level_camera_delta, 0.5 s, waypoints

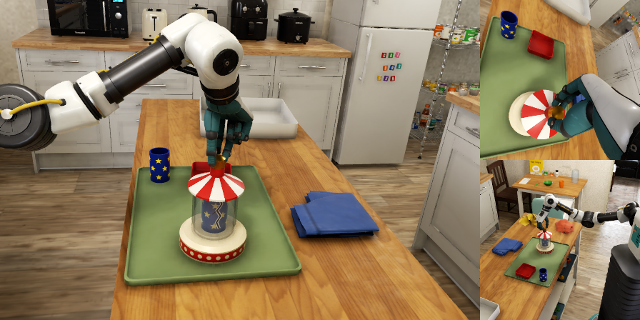R -23 326 733, -5 99 -16, 32 17 93, 19, tips 17 24 125, 24 57 125, 6 60 125, -10 41 57, -22 41 52. Base. Camera 535, 2 41 91, 100 -6 0

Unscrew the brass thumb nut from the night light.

R502503498500467500504t500497500i500503500m500503500r500500500l500500500 B500500500
